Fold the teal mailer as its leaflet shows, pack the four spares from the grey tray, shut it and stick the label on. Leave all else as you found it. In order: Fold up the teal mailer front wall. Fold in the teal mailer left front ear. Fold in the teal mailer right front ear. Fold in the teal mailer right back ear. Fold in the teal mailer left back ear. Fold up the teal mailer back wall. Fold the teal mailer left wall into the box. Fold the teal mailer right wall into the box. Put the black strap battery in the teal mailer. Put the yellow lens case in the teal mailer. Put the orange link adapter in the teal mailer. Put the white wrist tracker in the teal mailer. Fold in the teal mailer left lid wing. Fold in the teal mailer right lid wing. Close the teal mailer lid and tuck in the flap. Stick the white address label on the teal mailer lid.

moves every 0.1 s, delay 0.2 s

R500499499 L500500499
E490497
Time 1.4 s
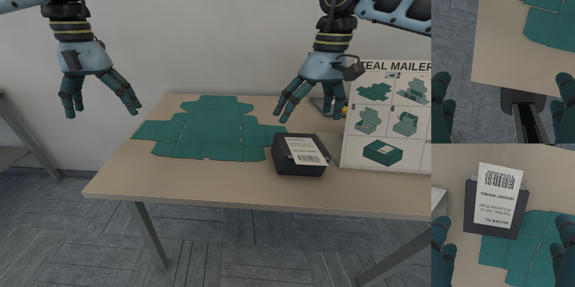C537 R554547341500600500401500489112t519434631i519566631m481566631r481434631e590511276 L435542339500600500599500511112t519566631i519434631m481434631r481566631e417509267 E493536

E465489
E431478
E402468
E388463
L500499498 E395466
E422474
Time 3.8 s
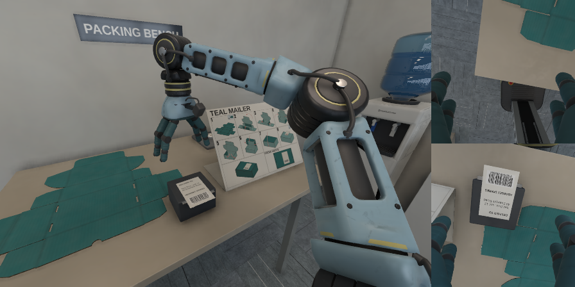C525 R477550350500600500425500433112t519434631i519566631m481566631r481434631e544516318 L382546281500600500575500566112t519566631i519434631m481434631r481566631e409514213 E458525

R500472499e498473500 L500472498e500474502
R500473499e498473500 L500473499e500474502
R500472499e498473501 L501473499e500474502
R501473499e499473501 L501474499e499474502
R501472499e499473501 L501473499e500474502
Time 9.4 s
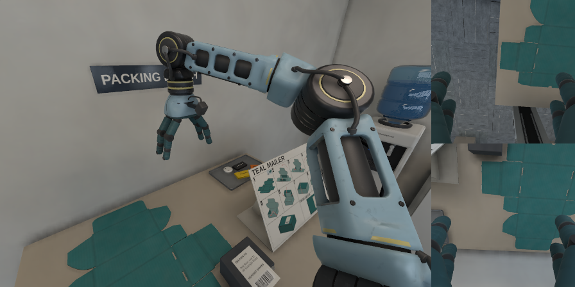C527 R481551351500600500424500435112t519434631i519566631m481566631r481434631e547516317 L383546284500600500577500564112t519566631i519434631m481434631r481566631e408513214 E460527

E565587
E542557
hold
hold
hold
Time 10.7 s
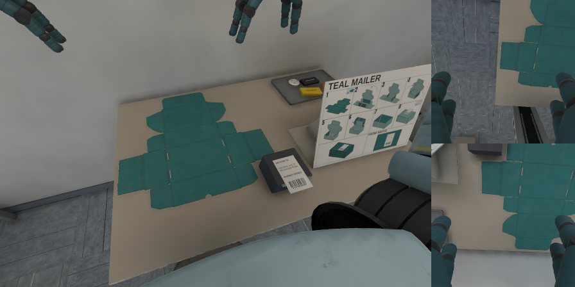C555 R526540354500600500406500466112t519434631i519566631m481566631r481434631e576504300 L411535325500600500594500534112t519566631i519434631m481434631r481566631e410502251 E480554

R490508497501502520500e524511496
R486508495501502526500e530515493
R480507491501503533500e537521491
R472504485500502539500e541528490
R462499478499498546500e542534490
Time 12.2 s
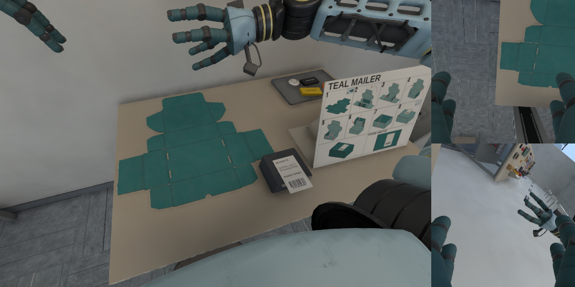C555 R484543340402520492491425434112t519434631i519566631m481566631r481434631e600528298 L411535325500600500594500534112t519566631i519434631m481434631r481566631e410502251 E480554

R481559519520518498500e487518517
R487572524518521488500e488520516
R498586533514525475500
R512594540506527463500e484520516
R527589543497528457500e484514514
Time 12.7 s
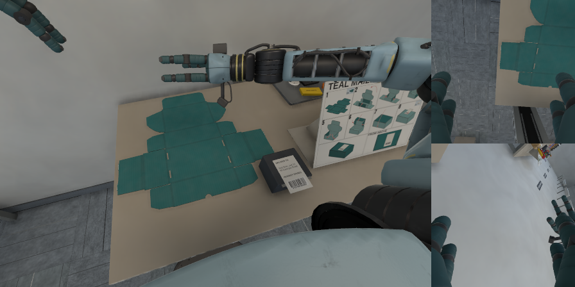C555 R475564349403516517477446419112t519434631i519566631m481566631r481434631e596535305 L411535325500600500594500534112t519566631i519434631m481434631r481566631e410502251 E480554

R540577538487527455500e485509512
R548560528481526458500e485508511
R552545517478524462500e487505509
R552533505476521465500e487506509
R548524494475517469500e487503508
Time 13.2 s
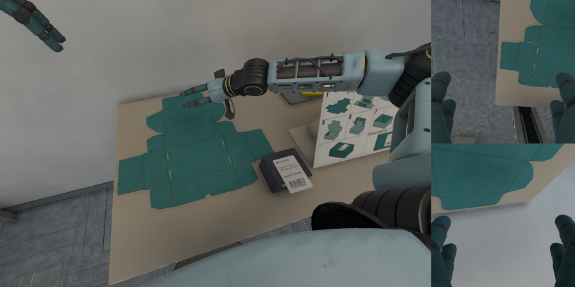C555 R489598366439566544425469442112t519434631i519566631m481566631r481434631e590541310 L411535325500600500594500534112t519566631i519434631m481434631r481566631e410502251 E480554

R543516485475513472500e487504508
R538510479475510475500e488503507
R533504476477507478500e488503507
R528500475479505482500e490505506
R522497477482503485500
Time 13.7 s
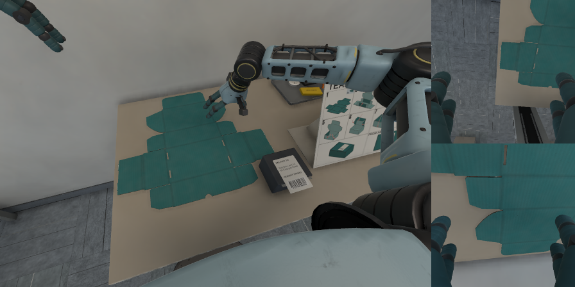C555 R509607362480595524406489468112t519434631i519566631m481566631r481434631e587543312 L411535325500600500594500534112t519566631i519434631m481434631r481566631e410501251 E480554

R517497481485502489500
R512496485489501492500
R507497490493500495500
R504498494496500497500
hold
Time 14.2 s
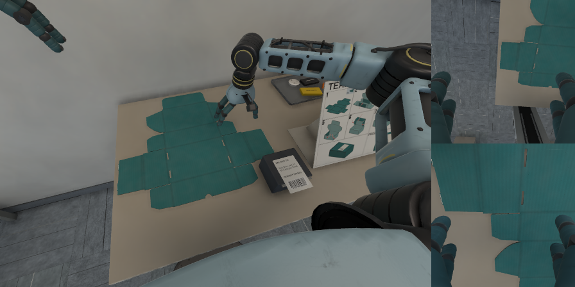C555 R517607353498600502404499473112t519434631i519566631m481566631r481434631e585544314 L411535325500600500594500534112t519566631i519434631m481434631r481566631e410502251 E480554

R500499499
hold
hold
hold
hold
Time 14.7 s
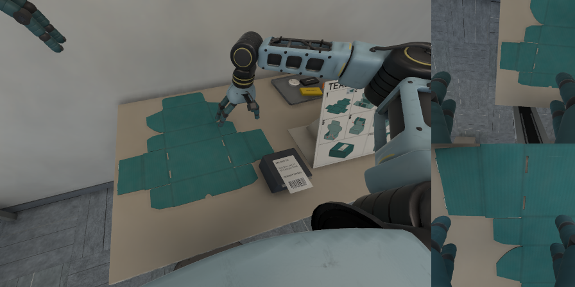C555 R518606353500600500404500473112t519434631i519566631m481566631r481434631e584544314 L411535325500600500594500534112t519566631i519434631m481434631r481566631e410502251 E480554

hold
R500499498
hold
hold
R500499498
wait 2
R500499499
L501500499
L505504502501499499500
L513510507503498497500
L524518514504496494500
L537526520506493490500
L551535525506490485500e502508511
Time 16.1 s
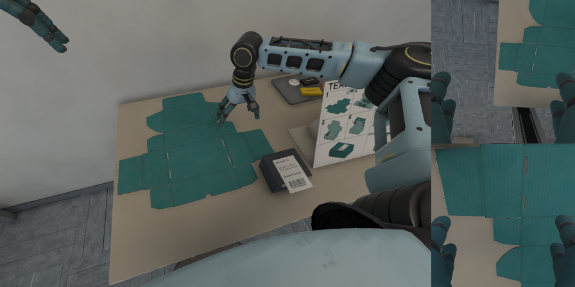C555 R518606352500600500404500473112t519434631i519566631m481566631r481434631e584544314 L413536326501600501594499535112t519566631i519434631m481434631r481566631e410502252 E480554

L566541527507486480500e502509512
L581546526505482475500e502511513
L594548522503476470500e501514515
L605549515498471464500e501516516
L612547507492465459500
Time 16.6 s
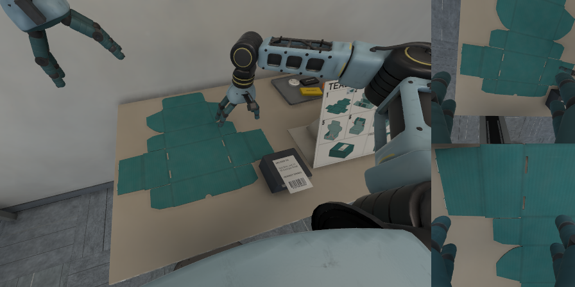C555 R518606352500600500404500473112t519434631i519566631m481566631r481434631e584544314 L435550337521597510585477547112t519566631i519434631m481434631r481566631e411505255 E480554

L616543497484459454500
L614538488476453452500
L607535479467448451500
L595533471458445451500
L579534465451442453500
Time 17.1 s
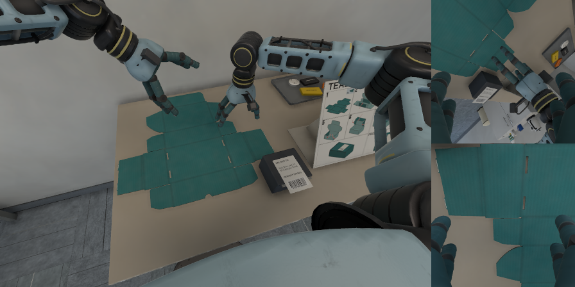C555 R518606352500600500404500473112t519434631i519566631m481566631r481434631e584544314 L481569340562576520530454583112t519566631i519434631m481434631r481566631e411512262 E480554

L560536462449441457500
L537539462453442465500
L513540465461444475500e502524513
L491540470464443483500e504518510
L475536474462436484500e508512509
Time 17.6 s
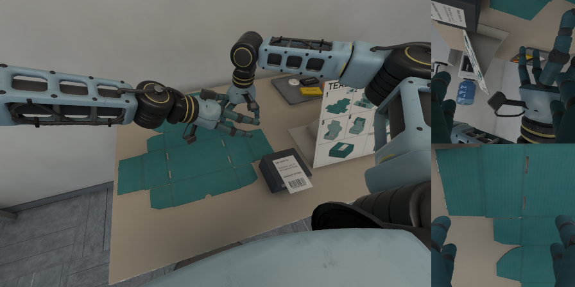C555 R518606352500600500404500473112t519434631i519566631m481566631r481434631e584544314 L513583328577548541444522580112t519566631i519434631m481434631r481566631e413521269 E480554

L467531478458430480500e509508508
L464525478458427476500e511507508
L465519477462429474500e511504506
L467515473469433477500e511504506
L468512470475437481500e510502505
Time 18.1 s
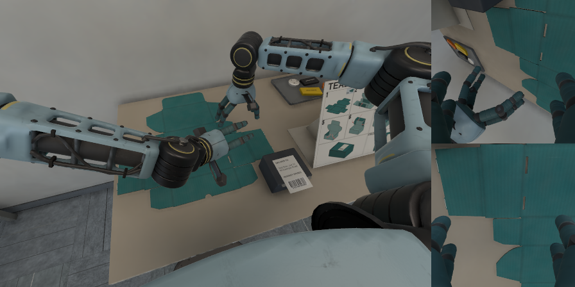C555 R518606353500600500404500473112t519434631i519566631m481566631r481434631e584544314 L505597319540563566425564485112t519566631i519434631m481434631r481566631e415527273 E480554

L470510468480442485500e510502505
L472507468484448489500e509502504
L475504470488455493500e508501503
L478502472491462496500e507502503
L482500477494469497500e506502502
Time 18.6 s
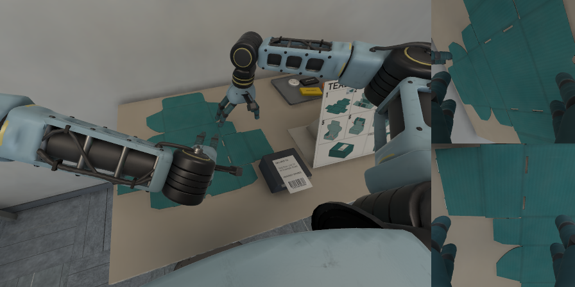C555 R518606353500600500404500473112t519434631i519566631m481566631r481434631e584544314 L491603307503581558490558419112t519566631i519434631m481434631r481566631e419529275 E480554

L486499481496476499500
L491499487498484499500
hold
hold
hold
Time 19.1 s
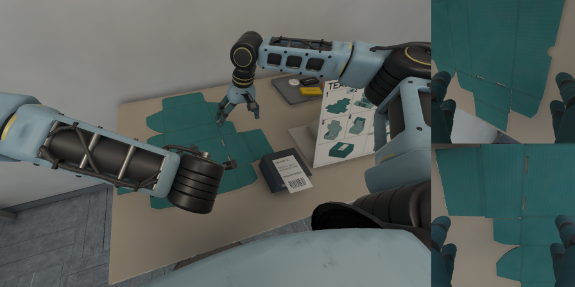C555 R518606353500600500404500473112t519434631i519566631m481566631r481434631e584544314 L483604297484586548528550418112t519566631i519434631m481434631r481566631e421529276 E480554

L499500499
hold
hold
hold
hold
L499499498
hold
hold
L499499498
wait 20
R493516497 L499505499501498501500t500493500i500507500m500507500r500493500
R486533495 L499511499502496501500t500488500i500512500m500512500r500488500
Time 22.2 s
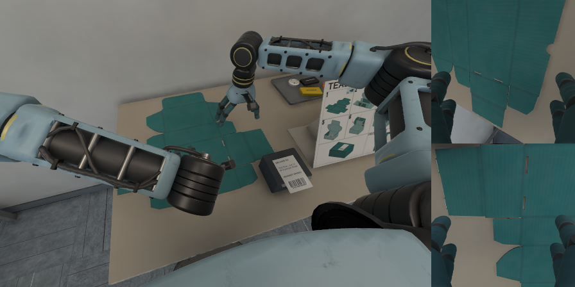C555 R518606353500600500404500473112t519434631i519566631m481566631r481434631e584544314 L482604297483587547531550419112t519566631i519434631m481434631r481566631e421529276 E480554

R481547493 L498516499503495502500t500489500i500512500m500512500r500488500
R479551494 L498518499504495502500t500489500i500511500m500511500r500489500
R480551493 L498518499504495502500t500489500i500511500m500511500r500489500
R483550494 L499518498504495502500t500489495i500511496m500511496r500489496
R489542495501501500500 L499518498504495502500t500489488i500511491m500511491r500489491
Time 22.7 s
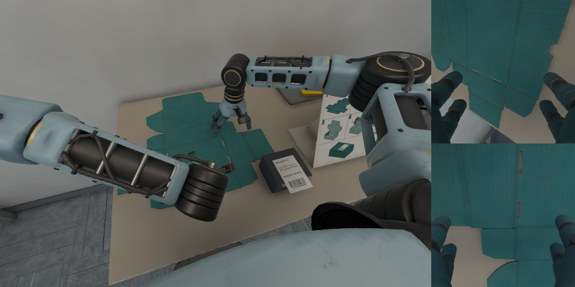C555 R512621351500600499404500473112t519434631i519566631m481566631r481434631e579549316 L482609297478584549534553423086t519551631i519448631m481448631r481552631e424531277 E480554

R494533497 L498517499504495501500t500484482i500515484m500515484r500485484
R497523498 L498517499504495501500t500487486i500515484m500515484r500485484
R499517499 L498518499503495501500t500499500i500503499m500503499r500497499
L499518499503495502500t500494498i500511495m500511495r500489495e515508504
R500506498 L498517499503496502500t500498499i500501499m500501499r500499499e515508503
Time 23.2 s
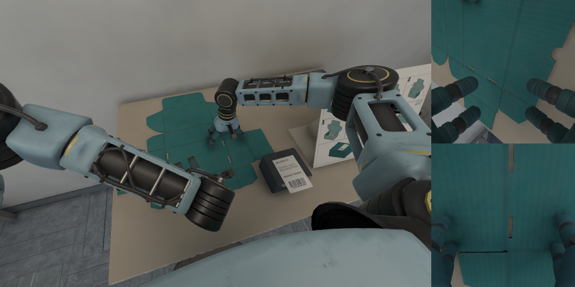C555 R508636350501600500404500474112t519434631i519566631m481566631r481434631e573556318 L481616297472581551538558428044t519529614i519469616m481469616r481531616e429536279 E480554

L499512500t500492495i500511494m500511494r500489494e510506502
Lt500490494i500515492m500515492r500485492
L499502500501499500500t500501499i500499497m500499497r500501497
Lt500501498i500500496m500500496r500500496
Rt500501501r500501501 Lt500505501i500492500m500492500r500508500
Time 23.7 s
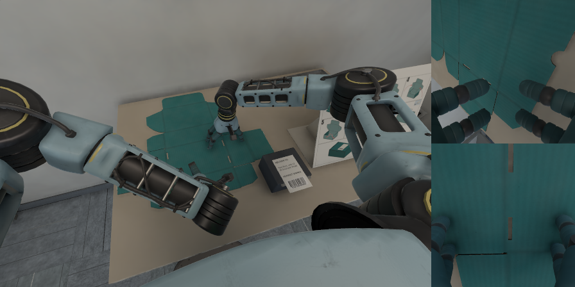C555 R508637351500600500404500474112t519433631i519566631m481566631r481433631e573557319 L481622297468579553540561432023t519521611i519482612m481482612r481518612e434539281 E480554

Rt500502501r500502501 Lt500504501i500494501m500494501r500506501
Lt500503501
hold
R494506499500499500500 L503501501i500499500m500499500r500501500
R483506501500497500500 L511505504
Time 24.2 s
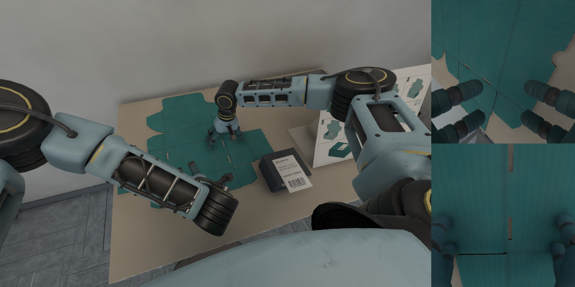C555 R508637351500600500404500474112t519433631i519566631m481566631r481433631e573557319 L481622297468579553540562433038t519527612i519473612m481473612r481527612e434539281 E480554

R471506502500495500500e471504507 L519508507
R463506503500494499500t500503501m500501500r500503501e464503508 L524510509e517521504
R460506503500494499500i500501500r500504501 L525511510e513527503
R461506503500495500500t500504501 L525511510
R469506502500496500500i500501500 L525511510e515530500
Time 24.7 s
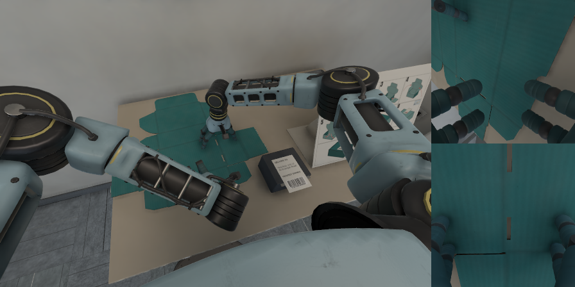C555 R499637352500600500405500469112t519433631i519565631m481565631r481432630e566557321 L487624300468579553540562432039t519527612i519473612m481473612r481527612e438542282 E480554

Rr500504502 L526511510e516528499
Rt499504502 L522509508e514526498
R498506499 L514506505
Rr500505502
hold
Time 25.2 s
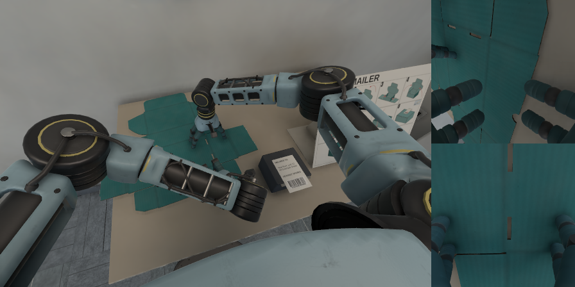C555 R491637353499600500406499465112t519433631i519566631m481566631r481433631e556558322 L497629304467579553540562433039t519527612i519473612m481473612r481527612e445555282 E480554

R498506499r500505502
Rt499505502
Rm500501499
Ri500501499r500506502
L498500501
hold
R498506499500499500500
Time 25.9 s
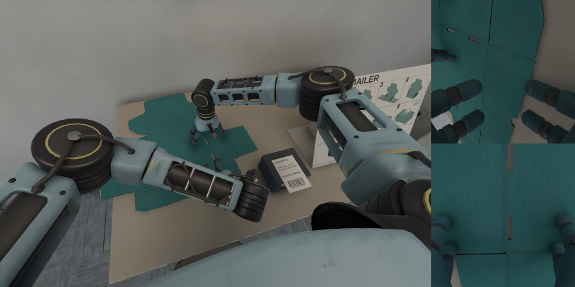C555 R491637353500600500406500466112t519433631i519566631m481566631r481433631e556558322 L498630304468579553540562433039t519527612i519473612m481473612r481527612e446556282 E480554

hold
hold
R498508499 L499511500499501500500e498511499
R498510499 L499520500499502500500e497522497
Ri500500501m500500501 L498524501e497524497
Rr500506503 L498520502499501501500e498523496
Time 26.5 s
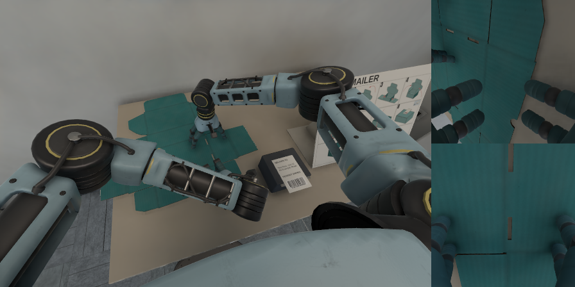C555 R491637353500600500406500466112t519434631i519566630m481567630r481433631e556558322 L498631304468579553540562432039t519527612i519473612m481473612r481527612e445557282 E480554

R498510498t500505502 L497513505499500502500e500516497
R498510498500498500500 L497507507498500504500e501512497
Rr500507502 L496503510
R499511497 L495501511499500501500
Rt499506501 L495500509503499494500
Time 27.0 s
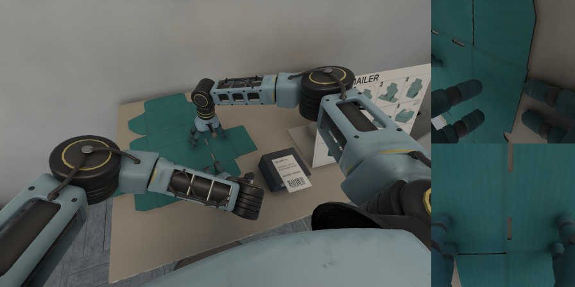C555 R491637353500600501406500465112t519433631i519566631m481566631r481433631e556559322 L497637306466579552537561431038t519526611i519473612m481473612r481527612e445565281 E480554

L494499507507498487500t500501501
R499511497499498499500 L494498506510498482500
R499510497t500505502i500499500m500499500 L494497505511500479500
L495497506510506481500
L496497508509512484500e467491498
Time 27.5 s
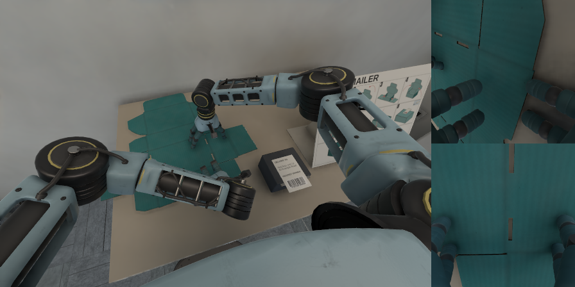C555 R491637353499600501406500465112t518434630i519567631m481567631r481434631e556559322 L497637307477580556545560434041t519529613i519473612m481473612r481527612e439566281 E480554

Rm500498500 L498498509508518490500t500498498e471488498
Ri500498501 L500498509506521494500e477483499
Rm500498501 L501494508505521499500t500499500i500501500m500501500r500499500
L500488508503518502500t500498500i500504498m500504498r500496498
R500510497499497500500t501505502i500497501 L496479509502512503500r500495498
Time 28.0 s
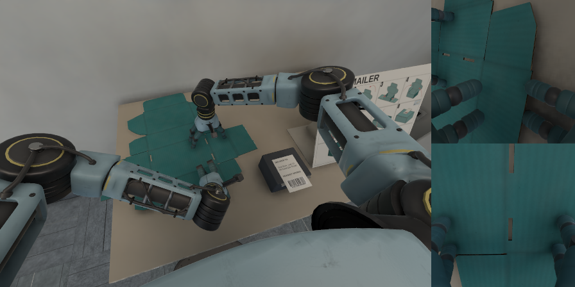C555 R491637353500600501407500464112t518434631i519567631m481567630r481434631e556559322 L498636309505575566542558430039t519528612i519473612m481473612r481528612e427562280 E480554

R500510497499496500500t501505503m500497502 L490472511501505503500t500499500i500503499m500503499
R500510497499495500500 L481469514499498506500t500500501i500500501m500500501r500496497
R500510497499494500500e500505499 L473471519496494510500i500499501m500499501r500497499e493471499
R501510497500493500500i500496502m500497501e501504499 L466475523495491515500t500501501i500498501m500498501e497470498
R501511498500493500500t499504502r500506503 L461481527494489517500e498474499
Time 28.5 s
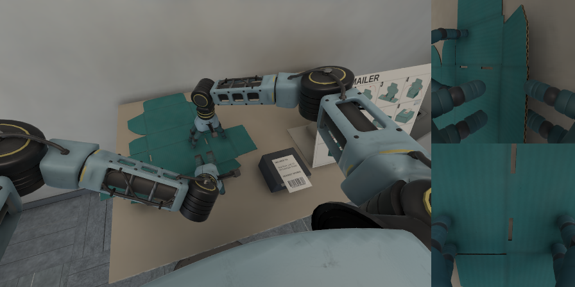C555 R491637353500600501407500462112t519434632i519567630m481567631r481434631e556558322 L495627313509575566530561427035t519527612i519476611m481476611r481528612e421554280 E480554

Rm500496501 L458488528494489517500e499483499
Rt498504501 L457495528494489516500t500497499i500502499m500502499r500495498e499488499
Ri500495502 L458501527493492510500t500496498i500504498m500504498r500494497e492493497
Rt497503500 L460508526491496504500e484497494
R501511498499497500500i500494502 L465513526489499499500m500502499
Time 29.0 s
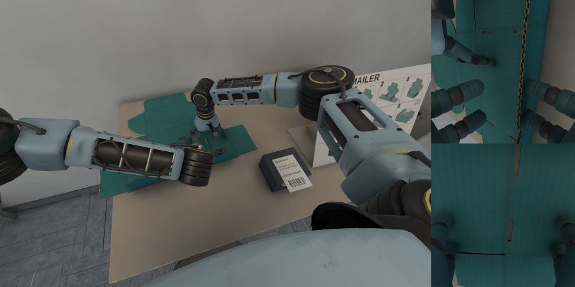C555 R491637353500600501409501459112t520435632i519568631m481567631r481434632e556558322 L479621323483579559528561426036t519527613i519475611m481475611r481527612e420545280 E480554

R500510498499499500500r500505502 L471517526487500496500t500499498i500501498m500501498
R500510498499500500500t497503501r500505501 L479519524486500495500i500499499m500499499r500499499
R501510498499500500500t498503501m500496501 L486518520486500494500t500501501i500496502m500496502r500503502
Rt498503501m500496501 L492513513490500496500
Ri500494503m500496502 L496507506494500497500
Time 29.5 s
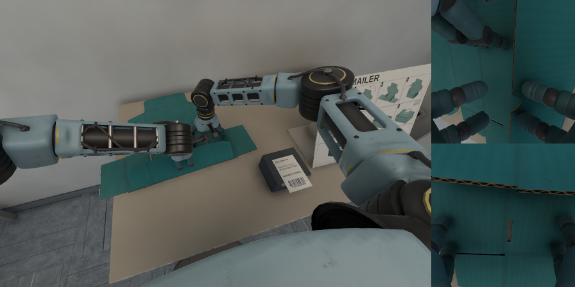C555 R491637353500600501408500460112t518434631i519567631m481566631r481434631e556559322 L467627332484588544530547417031t519525610i519478609m481478609r481523609e414546277 E480554

R500510499499501500500r500506502 L499500497491500497500t500501501i500498501m500498501
R500510499499502500500t499503502 L502491487486501496500t500501502i500498501m500498501r500503503
R500510500499503499500 L503476473484506496500t500509511i500491510m500491510r500511512
R500510500500503499500i500494502 L501463462486513497500t500522518i500474519m500474519r500528520e479479488
R501510500500503500500t500504502m500496502 L494461459489519498500t500533517i500464518m500464518r500537518e473475483
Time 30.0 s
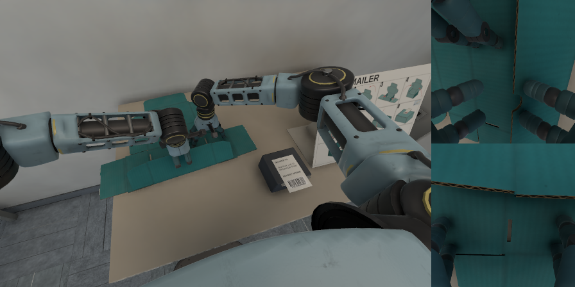C555 R490637353500600500408500462112t518433631i519566631m481566631r481434631e556559322 L467627331489595529532531410038t519527612i519473612m481473612r481526611e413548277 E480554

L484467463491522500500t500528509i500473510m500473510r500528510
Rt501504501 L474478471493524502500i500486503m500486503r500515503
L466487478494524503500t500507500i500492500m500493500r500507500
L462493482495525503500
R501508500r500505502 L460496484495525504500t500501500
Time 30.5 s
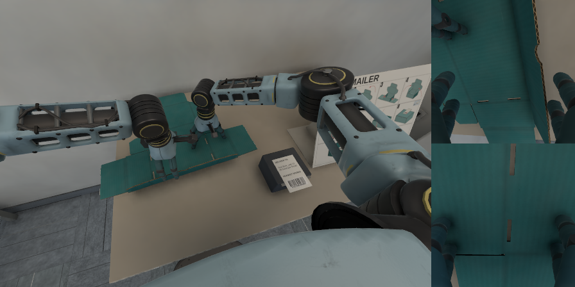C555 R491637353500600500407500463112t517433631i519566631m481566631r481434631e556559322 L462614317496598518506518402110t519564631i519438632m481438632r481564632e402540270 E480554

R501493499 L459497485495525504500
R501476495t501504502m500495501 L459497485495524504500
R498459484r500505502 L459498483496524504500e477495470
R496448470t501499500i500501499m500500499r500499500 L461499480497524505500e478495469
R496448455t500497499i500504499m500504499r500496499 L461501476498524505500
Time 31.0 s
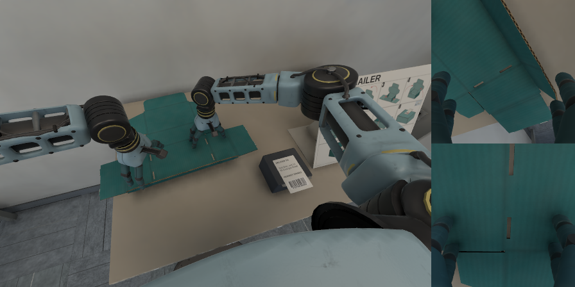C555 R491634351500600500407500464109t518437632i519562633m481563632r481438632e558558321 L445612309497599513471511405112t518566631i519433631m481434631r481566631e390539257 E480554

R498454447i500504499m500504499 L461503475498524506500
R504466441i500503499r500497499 L461506475498524506500
R510476438499500499500e515485497 L462507475498524506500
R514484441e516487496 L463507474498524506500
R514489447e512490497 L463507473499524506500e486507459
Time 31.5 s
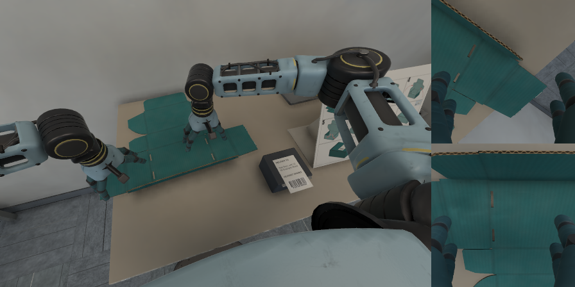C555 R490615333499600501407500464112t518434632i519565632m481566631r481435632e565549321 L429613300494599512439506421112t518566631i519433631m481434631r481566631e381539243 E480554

R510494464 L464509474499524507500
R506496481 L466512476499524507500
L473521482500524509500
L481530488501522509500
R501500499 L491537493501517508500
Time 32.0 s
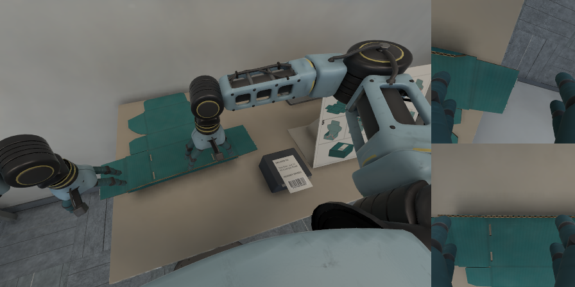C555 R494612317500600501407500464112t518434632i519566631m481566631r481434631e570546320 L414617290490599514416499447112t518566631i519433631m481434631r481566631e374542226 E480554

L498539496501511506500
L502529498
hold
hold
hold
